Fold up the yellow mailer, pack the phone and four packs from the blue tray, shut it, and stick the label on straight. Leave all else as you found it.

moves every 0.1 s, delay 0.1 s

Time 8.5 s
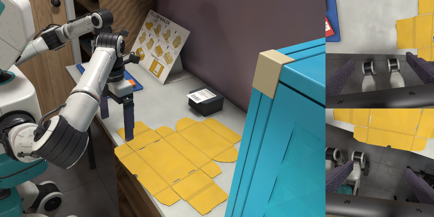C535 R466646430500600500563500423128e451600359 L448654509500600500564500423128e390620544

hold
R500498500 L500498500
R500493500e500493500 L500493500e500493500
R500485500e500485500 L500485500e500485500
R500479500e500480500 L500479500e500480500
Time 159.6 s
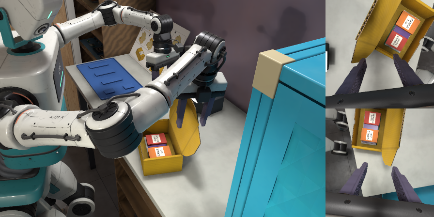C535 R522636423493598520598503520060e479588355 L504653491506599487431494428067e448595552

L507484520498525498500e494498506
L507483520498526497500e495499505
L506483520498526497500e497499503
L506484520498524497500e498499502
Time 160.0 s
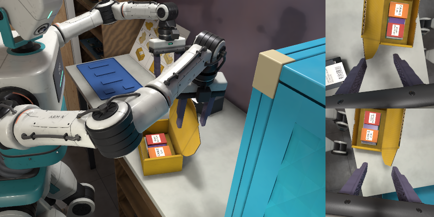C535 R522636424493598520598503520060e479588355 L507645500503598481408495461067e445595554

L504489513498516498500
L501496504500506499500
L500500500
hold
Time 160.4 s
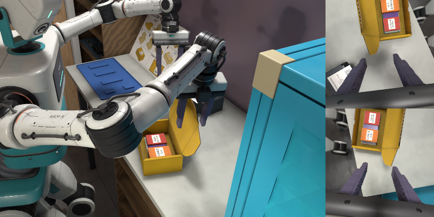C535 R522636424493598520598503520060e479588355 L509642504501598479402497480067e445594555

L500500500500500500500
B493500500
B478500500
B463500500
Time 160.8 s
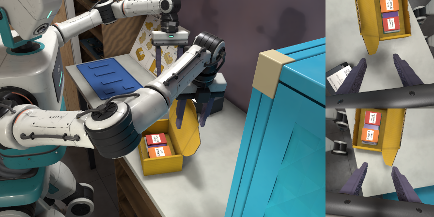C535 R521637423493598520598503520060e478588355 L507642504501598479402497480067e444594555

B456500500
B459500500
B470500500
B487500500
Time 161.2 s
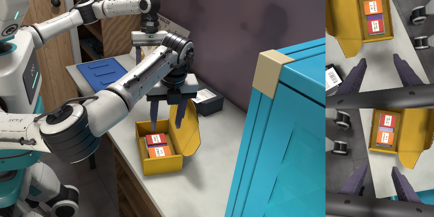C535 R502636420493598520598502520060e461588351 L488641500502598479402497480067e427594551

hold
hold
L501501500
hold
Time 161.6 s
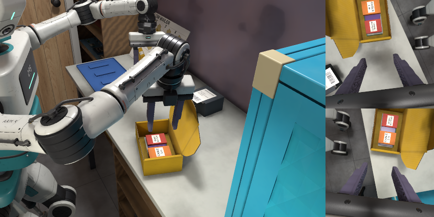C535 R501636419493598520598503520060e458588351 L488642500501598479402497480067e423594551

hold
hold
R523505505500500500506 L522501502
R544510509 L542501504
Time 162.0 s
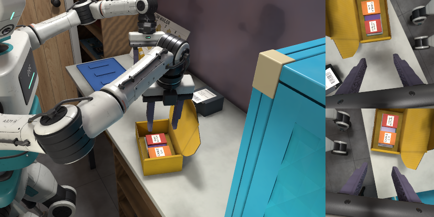C535 R502636420493598520598503520060e458588351 L489642500501598479402497480067e423594551

R549515510500500501500 L547505504
R545514509 L542507503
R533519510 L531513500
R521531510 L520526496
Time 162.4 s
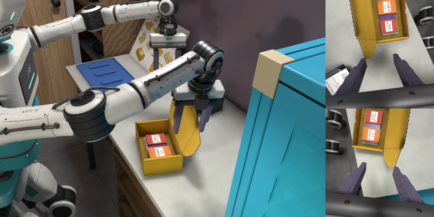C535 R522642424492598520598504520066e464591370 L507644501500598478402496480067e435595534

R511539509e504515510 L511535494
R503540509 L505536493e502514502
R498528506 L501526494
R499512502 L500511497
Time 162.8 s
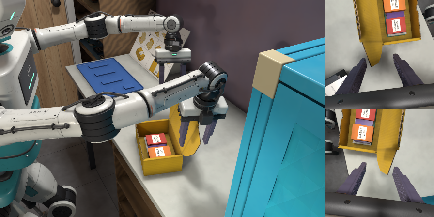C535 R526659428492598520598504520066e467599376 L511660498501598479402496480067e438602530

L500501500500500500500
hold
hold
R499499500500500500460 L500500499500500500460
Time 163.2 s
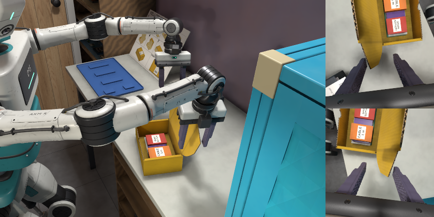C535 R526660428493598520598503520066e467600375 L511660498501598479402496480067e438602529

R497499499500500500460 L497499499500500500460
R495499499500500500460 L494499499500500500460
R494499499500500500460 L493499499500500500460
R494499498500500500460 L494500498500500500463
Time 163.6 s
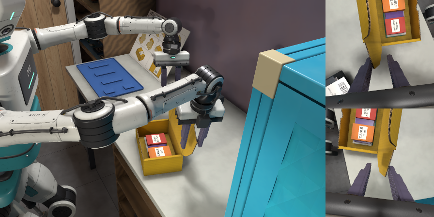C535 R524660428493598520598503520024e466599372 L509660498501598479402497480027e437602532

R495500499500500500475 L496500499
R496500500500502501500 L497500500500499500500
R495500499500511500500 L495500498500489500500
R491500499500521499500 L491500497500479500500
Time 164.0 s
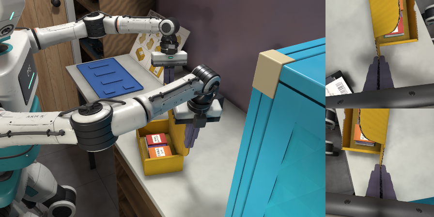C535 R522659427494598520599503513002e466599368 L507659497503598480404497473002e435602536

R489500500500525499500 L489500495501475500500
R489500501500526499500 L490500494500474500500e490494515
R489500502500527499500 L490500494500474499500
R489501503500527499500e494491487 L491500492500474499500
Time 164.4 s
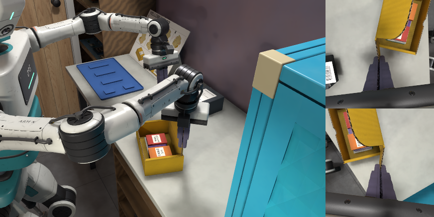C535 R517659427503598520598501478002e463597360 L503659496511598483419499442002e431601542

R490501503500526498500e495489491 L491501492500474499500
R490501504501526498500e496491493 L492501491500474498500
R490501505501526498500e496492495 L492501490500474497500
R490501506502526497500e497491498 L493501490499474497500
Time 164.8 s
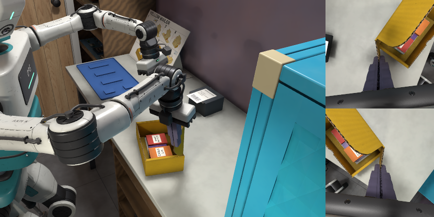C535 R512660429515597517581498441002e461593355 L500660492521597490449502414002e428598546

R492502507502526497500 L496502490499474497500
R494502508502527497500 L498502490499474496500
R495502509503527496500 L499503490498474495500
R496503509504526496500 L500503490498474494500
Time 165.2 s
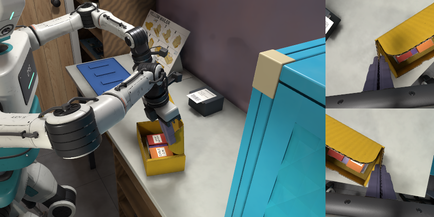C535 R509661433527596512551497414002e460590355 L498660487529596499487504401002e428596545

R497503509504526495500 L501503490497474494500
R497504508505524494500 L502504491497476492500e506496490
R496508504506516488500 L498508495499484487500
R494511500505507481500e498499495 L494512498502493481500
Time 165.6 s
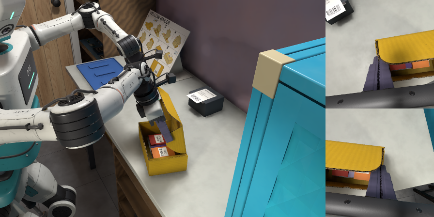C535 R507663437543590508515502401002e461588359 L498663483542590510524499403002e431594540

R492514497504503479500e499502495 L492514499504497479500
R494515497504501479500 L493515500504499479500
R496516497504501479500 L494517500504500479500
R497516497504501479500 L495517500504499479500
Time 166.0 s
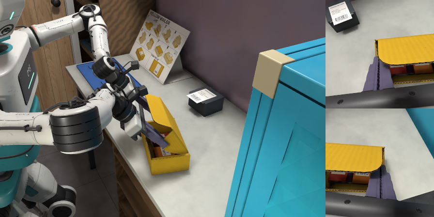C535 R504669436570570513515504401002e462592358 L495669482570570516525497403002e432599541

R499515498504501482500 L497515500503499481500e509520491
R501513499503501485500 L499513501503500485500
R502509499502501489500e505516513 L501510501502500489500
R503506499501501493500 L501507501501500492500
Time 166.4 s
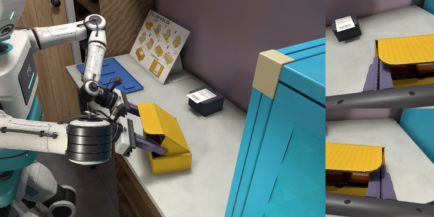C535 R504674436584551517516505401002e464601362 L495674482584551519524496403002e435606538

R502503500501501497500 L500504501
R501501499
hold
hold
R500500499500501500540
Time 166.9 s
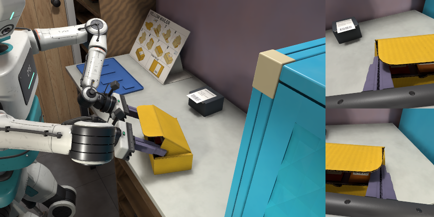C535 R504675436586547517516506402002e465604364 L495675482586547519524496403002e436609536

R500499499500501500540
R499499499500501500540
R497497497500501500540
R483491489500500500531
R473483478
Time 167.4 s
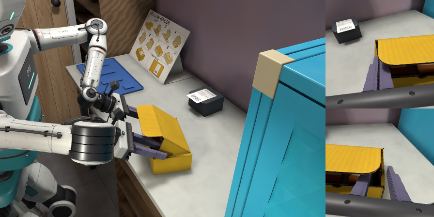C535 R504675436587547516516506401042e465604364 L495675482586547519524495403002e435609536

R484484465497497501500e484494454
R500487460494493501500e471500432
R508485474489487502500e466498435
R509481492484481503500e469487456
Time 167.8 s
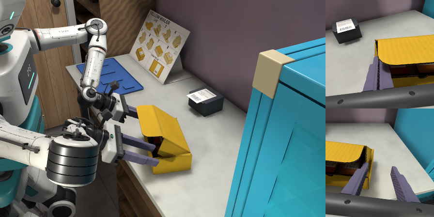C535 R497668422585549519521501402056e457602344 L495675482586547519524495403002e435609536

R508479500483479504500e472483468
R508478501483479504500e476481477
R508478501483479504500e481476488
R508478501483478504500e484478492
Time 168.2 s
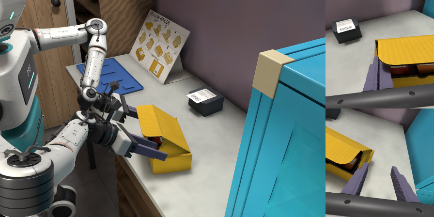C535 R501658420573561531553478418056e443592328 L495675482586547519524495403002e435609536

R508479501483478504500e489483496
R506480502483478503500
R501485511483478503500
R496490521482479504500
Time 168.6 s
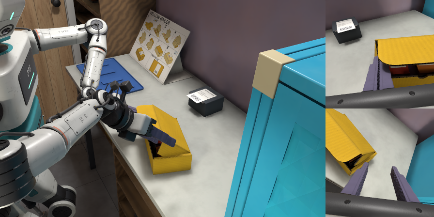C535 R504648421558573536578464448056e440583329 L495675482586547519524495403002e435609536

R491496533482479504500
R486501542483478504500
R484503544483479503500e522481554
R485503543483479503500e519484556
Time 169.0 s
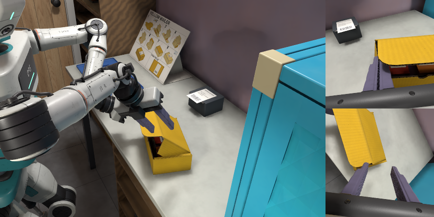C535 R501647434543585532590461482056e448576343 L495675482586547519524495403002e435609536

R486508539485481503500e516493552
R488515531488485503500e513500543
R492521517494492501500
R496524505499497500500
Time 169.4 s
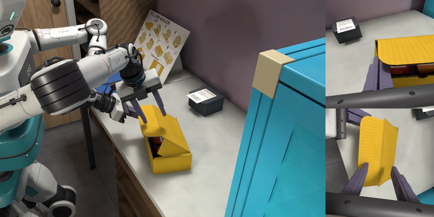C535 R494652453530593521592466519056e456573368 L495675482586547519524495403002e436609536

R499516499
R500506499
hold
hold
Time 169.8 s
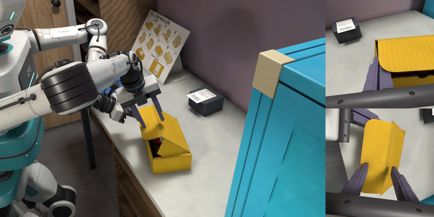C535 R494657453530593521592466520056e457574368 L495675482586547519524495403002e435609536

L500500500499500500524
hold
L499499500
L496498499
L485491496
L475485496e500493499
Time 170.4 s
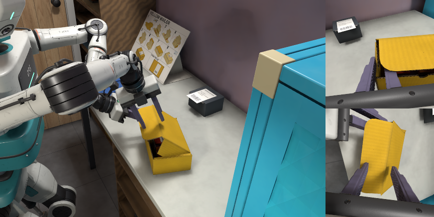C535 R494657453530593521592466520056e457574368 L493675482586547519524495403026e435609536

L475487510e494489509
L485493524500500501500
L507503524501501504500
L525510514502502507500
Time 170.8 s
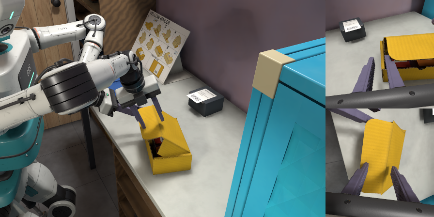C535 R494657453530593521592466520056e457574368 L485670487586547519524495403026e432606541

L526515508502502507500
R500501500 L518516504502502504500e501501498
R502508500 L509517501501501502500e503504497
R503516501 L503515499e503507497
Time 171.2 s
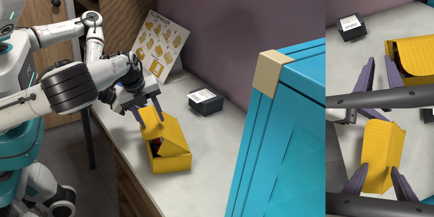C535 R494658453530593521592466520056e457575368 L494676491582554518521500402026e430605545

R506519501500500499500 L499513500
R509518502500500498500
R512515503501500497500
R515512504501500495500
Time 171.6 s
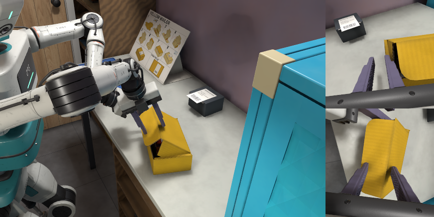C535 R496665453531593521591464520056e460578370 L496677491584552517521499402025e431606544

R516510504501501494500
R514508504502500493500e500500505
R512507503502500494500
R510505502501500495500
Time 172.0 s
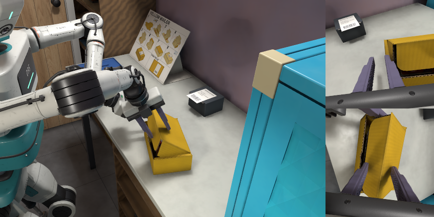C535 R500669454538590522588457520056e460579372 L496677491584552517521499402025e430606544

R507504501501500497500
hold
hold
hold
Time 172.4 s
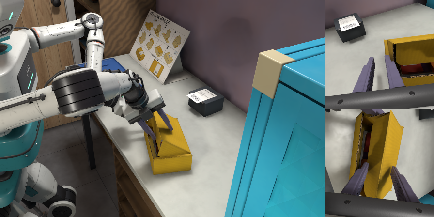C535 R502670455542588524586453519056e460579372 L496677491584552517521498402026e430606544

R501506499499501503504
R500512498498502508500
R499513498497502512500
R498514498497501514500
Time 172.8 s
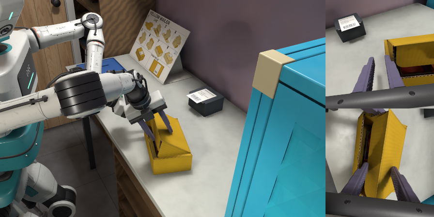C535 R502672454534592521591463518057e462582373 L496677491584552517521498402026e430606544

R496511501497500513500
R494507504497500512500 L498510501
R494506504498500512500 L498501501
R494508503498500514500 L499490502502500504500
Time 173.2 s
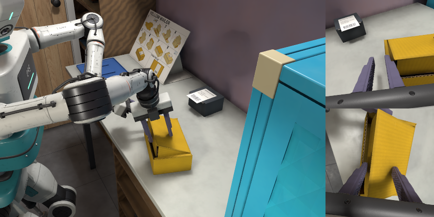C535 R500674454520597517596477518061e463586375 L496677491583552517521499402026e430606544

R494510502498499515500e505515514 L505480510510502504500e499477499
R496510502498499515500 L512476519518504505500e498469496
R497511501498500514500 L516485524523506506500e499474494
R497514501498500514500 L519495527525507507500e501482492
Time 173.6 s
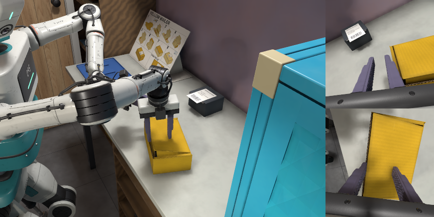C535 R499676455500599513598498519063e465592382 L500669498581553526515524404026e429595543

R497515501499499511500 L521500529526506507500e502497496
R498514500499499508506 L521502528527506506500e503510500
L521504528527507506500e504512498
R499502500500500503514 L522504527526507506500e503514500
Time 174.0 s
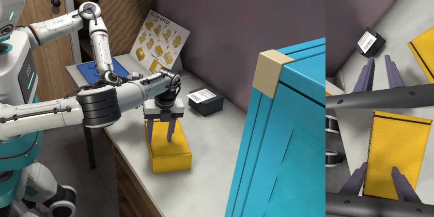C535 R499679455490599511598508519059e466596385 L509669510579547539502562421026e430596542

R504484497501500498500 L522506524526506506500e504521500
R512464492502500494500 L522508523527506506500e506521496
R525461484503500488500 L522508518527507506500e505523496
R536471477504500482500 L523509513526507506500e507526492
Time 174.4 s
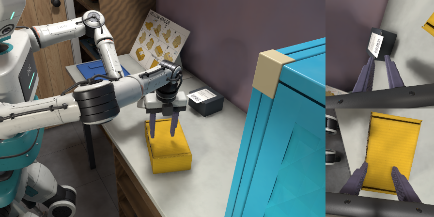C535 R505667451501599514598496519074e464589379 L519672520580537548488587453026e433606541

R541477474505500479486 L524512507526507506500
R538479476504500480500e496491478 L522513500525507506500e510524482
R523488486502500488500e494494482 L513509497515504504500e504521491
R507496496
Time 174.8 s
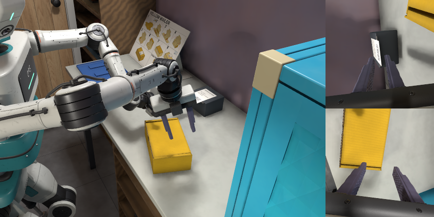C535 R519659442526595519594471518060e462584368 L528677522581527552478596485026e436613535

L501499500500501499500
L500501499
R500501500 L500501500500500500500
hold
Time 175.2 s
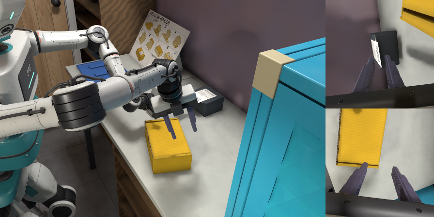C535 R520659441527594519593469518060e461583366 L528677522581526552478597486026e436616535

hold
R500500500500500500460 L510504506500500500496
R500500500500500500460 L520507511500499500500
R500501500500500500460 L520505512
R500500500501500500460 L515502509
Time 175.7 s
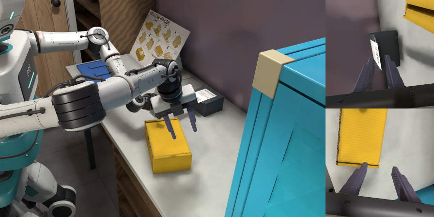C535 R520659441527594519593469518052e461583366 L533678524581526553479597486026e436617533

R500500500500500500469 L508500505
R500500500500500500500 L503500502
hold
hold
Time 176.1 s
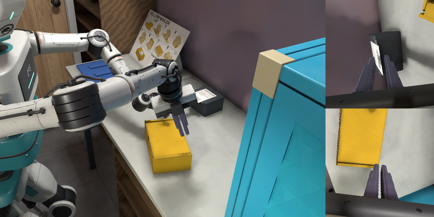C535 R520659441527594519593469518000e461583366 L537679527581526553478597486022e437619533

hold
hold
L500500500500500500478
hold
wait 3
